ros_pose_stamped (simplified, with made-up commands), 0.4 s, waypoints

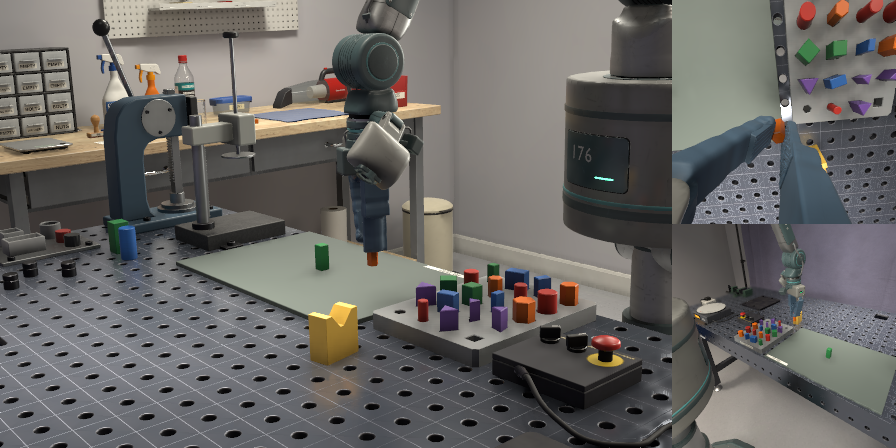R 610 60 115, 0 2 -100, 16 99 2, 13. Base. Camera 1148 1090 425, -41 -88 -24, -90 43 -4
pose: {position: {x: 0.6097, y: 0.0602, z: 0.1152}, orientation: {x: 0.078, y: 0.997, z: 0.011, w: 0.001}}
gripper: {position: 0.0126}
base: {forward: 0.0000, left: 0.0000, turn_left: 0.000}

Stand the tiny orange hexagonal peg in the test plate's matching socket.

pose: {position: {x: 0.5971, y: 0.1127, z: 0.0785}, orientation: {x: 0.057, y: 0.998, z: 0.017, w: 0.002}}
gripper: {position: 0.0004}
base: {forward: 0.0003, left: -0.0001, turn_left: 0.000}
